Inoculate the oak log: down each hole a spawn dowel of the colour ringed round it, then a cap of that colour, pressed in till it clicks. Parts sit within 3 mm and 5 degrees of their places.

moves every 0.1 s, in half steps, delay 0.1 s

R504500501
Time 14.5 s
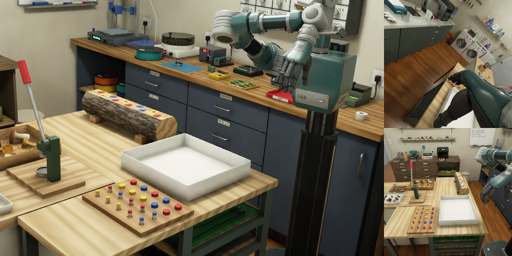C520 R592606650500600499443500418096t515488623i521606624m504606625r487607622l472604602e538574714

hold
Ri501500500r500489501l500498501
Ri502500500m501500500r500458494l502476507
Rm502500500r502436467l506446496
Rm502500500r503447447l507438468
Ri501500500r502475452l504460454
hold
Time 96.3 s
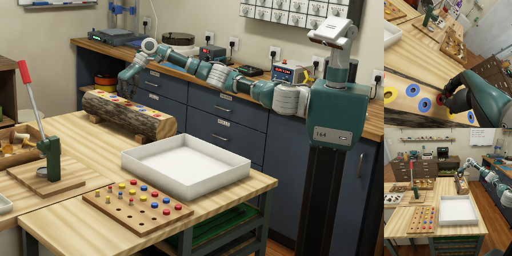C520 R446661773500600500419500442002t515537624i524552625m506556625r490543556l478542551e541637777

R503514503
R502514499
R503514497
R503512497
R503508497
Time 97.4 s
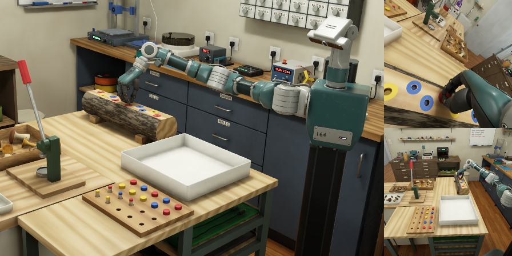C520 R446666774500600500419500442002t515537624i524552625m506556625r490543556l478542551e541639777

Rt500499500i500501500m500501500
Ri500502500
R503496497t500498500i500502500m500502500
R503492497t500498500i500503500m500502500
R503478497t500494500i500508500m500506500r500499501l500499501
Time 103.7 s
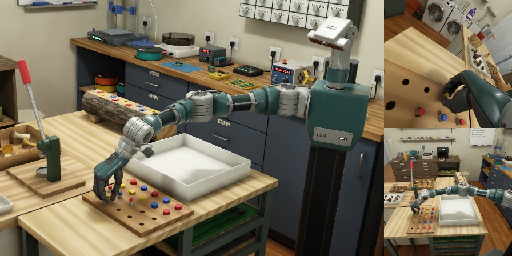C520 R451691607500600500417500445006t515535624i524556625m506556626r490540566l478539560e519641690

R506494502i499495499m500495498l501501497
R506486502t500508497r500500497l501500497
R504472501t500508498
R504454501i499495498r499500497l500500498
R506446514r499500497l500500498
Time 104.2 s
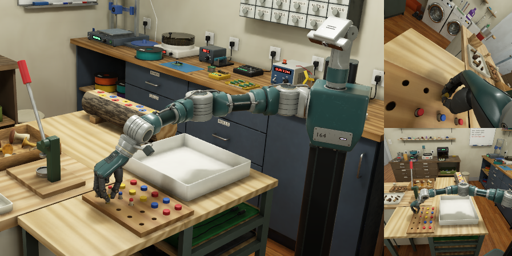C520 R451689607500600500417500445003t515536623i524555626m506555625r491540562l479540556e519640690

R511454549500496500500
R514466587500492500500r500501497l500501498
R516472609500490500500
R520474612500488500500e490492620
R523476609501488498500r500501498l500501498
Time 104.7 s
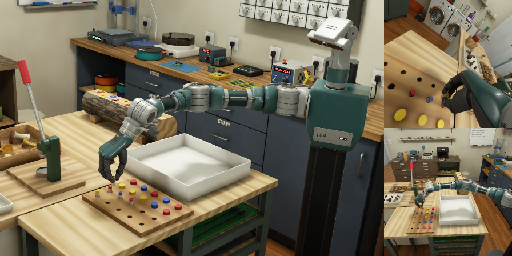C520 R453679622499600500419499441003t515536624i524555625m506555625r490541558l479541553e515637708

R523476609501488498500
R520478610501490498500
R518476609501490498500r500502499
R520476610501490498500e525506595
R520476610501488498500e529510594
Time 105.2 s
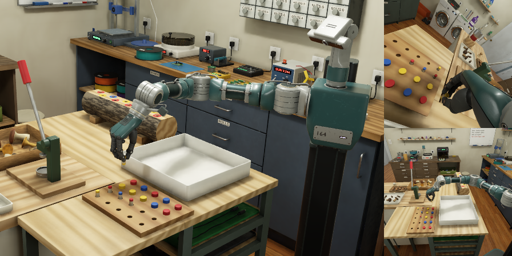C520 R458673649499600500425500434003t515536624i524555625m506555625r490542556l478541551e517636737

R520476610500488500500e533510589
R518476609500490500500e537510581
R519478607501490498500
R519478607501490498500
R521478608501490498500e546514565
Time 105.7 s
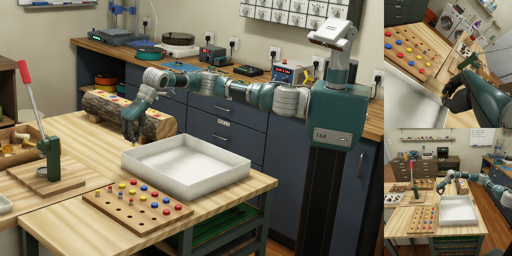C520 R463668677499600500432500427003t515536624i524555625m506555625r490543556l478541551e527639759

R520478610501490498500e547518561
R518480609501488498500e543516552
R518478609500490500500e544518548
R519480607500490500500
R519480606501490498500
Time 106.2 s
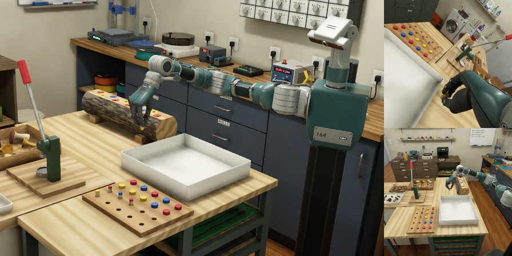C520 R467663705499600500439500421003t515536624i524555625m506555625r490543556l478541551e539642775

R517482599501490498500
R514484587500490500500
R512490566500490500500
R508494544501490498500
R505500518
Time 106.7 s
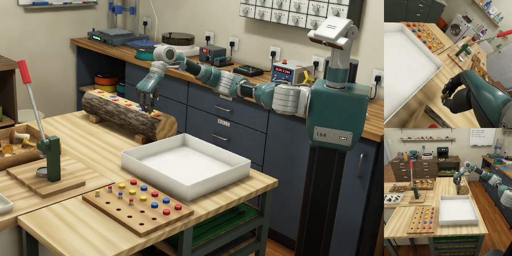C520 R471659729499600500446499416003t515536624i524555625m506555625r490543556l478541551e549645783

R503500505
hold
hold
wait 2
R500500494
hold
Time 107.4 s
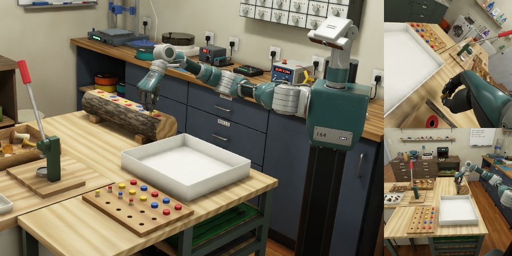C520 R472659732500600500448500414003t515536624i524555625m506555625r490543556l478541551e549645783

R499500496
hold
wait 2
B499498499
B497491496
B493482493
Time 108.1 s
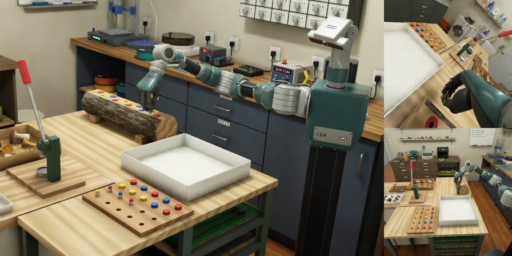C520 R471659732500600500448500414003t515536624i524555625m506555625r490543556l478541551e549645783

B489473489
B486466486
B484461483
B483457482
B482455481
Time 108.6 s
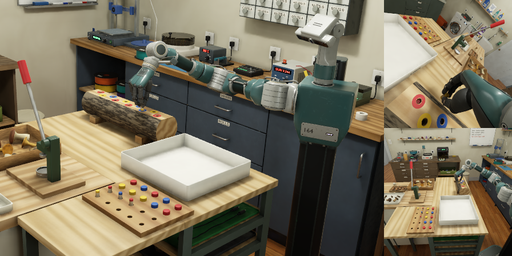C520 R461659749500600500445500417003t515536624i524555625m506555625r490543556l478541551e540645797

B482455481
B482458482
B484462484
B487467486
R504498495 B490473488
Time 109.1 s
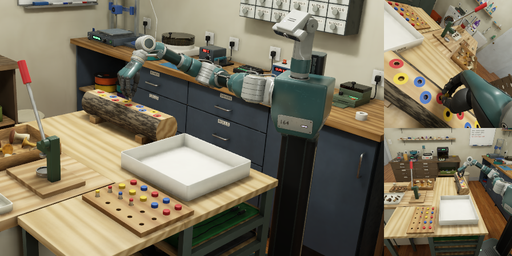C520 R446659777500600500439500420003t515536624i524555625m506555625r490543556l478541551e529645820

B493481492
B496491496
hold
hold
hold
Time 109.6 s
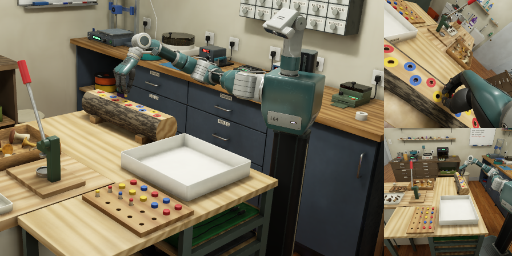C520 R441659788500600500437500422003t515536624i524555625m506555625r490543556l478541551e525645829

hold
hold
hold
hold
R503500497
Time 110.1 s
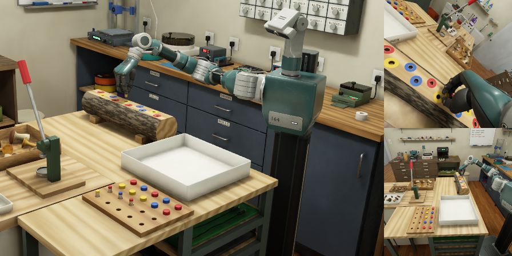C520 R441659787500600500437500422003t515536624i524555625m506555625r490543556l478541551e525645829

R504512493
R505522489
R505524491
R504518495
R503516497
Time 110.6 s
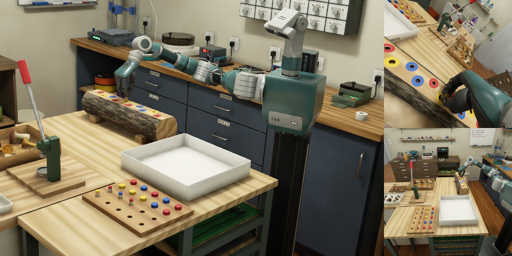C520 R442663786500600500437500422003t515536624i524555625m506555625r490543556l478541551e526646829

R501512498
R501508498
hold
hold
hold
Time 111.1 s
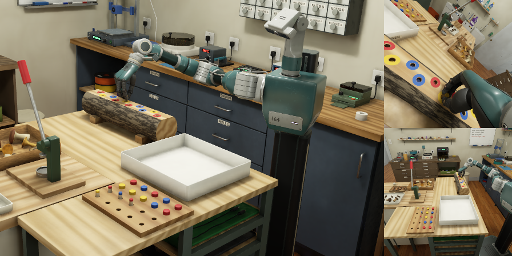C520 R442665786500600500437500422003t515536624i524555625m506555625r490543556l478541551e526647829

R498500501
R497496503
R503496497
R511496491
R506494493
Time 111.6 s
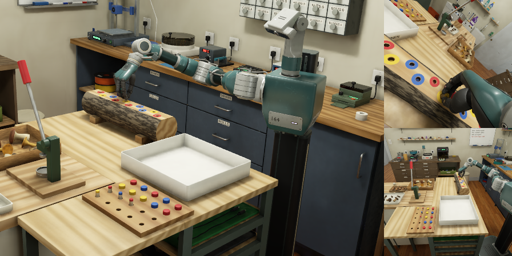C520 R441665786500600500437500422003t515536624i524555625m506554625r490543556l478541551e526646829

R498494501
R498494501
R503494497
hold
R502496499
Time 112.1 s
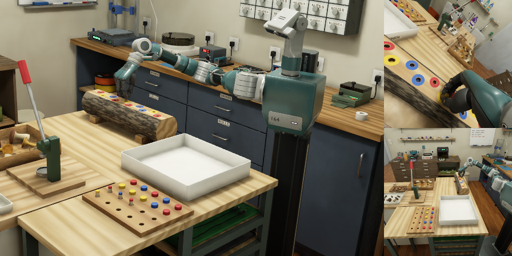C520 R442664786500600500437500422003t515536624i524555625m506554625r490543556l478541551e526646829

hold
hold
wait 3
R503498497
hold
R503500497
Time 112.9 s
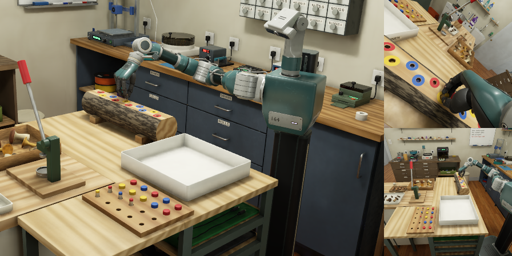C520 R442664786500600500437500422003t515536624i524555625m506554625r490543556l478541551e526646829

hold
hold
hold
R501500498496500501500
R498502499493500502500
R498508499493500502500
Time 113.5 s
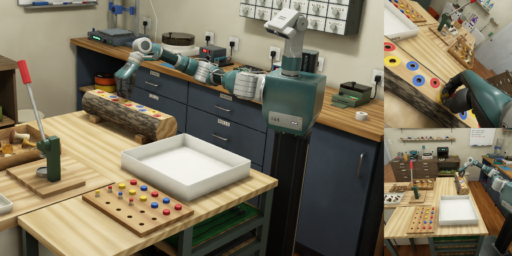C520 R442664786500600499438499422003t515536624i524555625m506554625r490543556l478541551e526646829

R500512500
R501510498t501509497i499497499m500497499
hold
hold
hold
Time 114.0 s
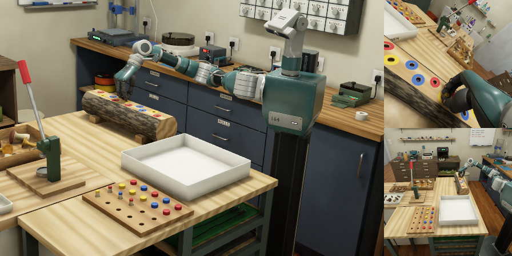C520 R441666786499600496438496422003t515537624i524555625m506554625r490543556l478541551e527648830

Rt500504499i500498499m500498499
R502500499t500499500i500499500m500499500
Ri500501500m500501500
Rt500498500i500502500m500502500
R501498496t500498500i500503500m500503500
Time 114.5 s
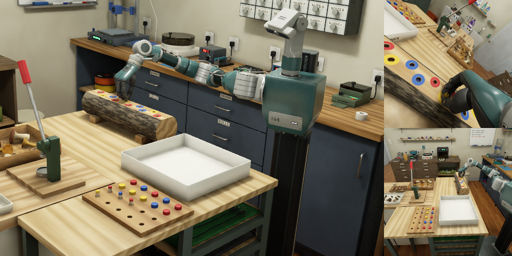C520 R441666786499600496438496422005t515535624i524556626m506555626r490543556l478541551e527648830

R501492496t500497500i500503500m500503500
R501480496t500492500i500509500m500511500r500498504l500499503
R502470492i500509500
R507478460r500498507l501498506
R514494423502502501500r500500504
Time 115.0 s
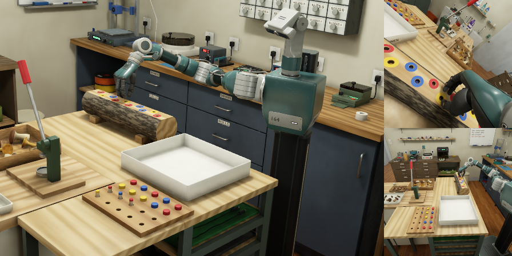C520 R441663786499600496437496422021t515528624i524564625m506564625r490542558l478541553e526647829

R518506395r500500504l500500503e479500488
R521510385l500500502
R520514381r500500502l500500502
R522514381i499500500r500500502
R522514381500502500500
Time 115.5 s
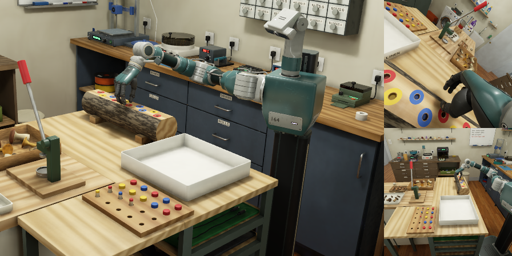C520 R445663761499600497437497423026t515526624i524567626m506567625r490541564l478539558e521645827

R521514383r500499501l500500501e450488463
R522514381e449490460
R519514383r500499501e444484450
R521516383502502501500e441486443
R521514383
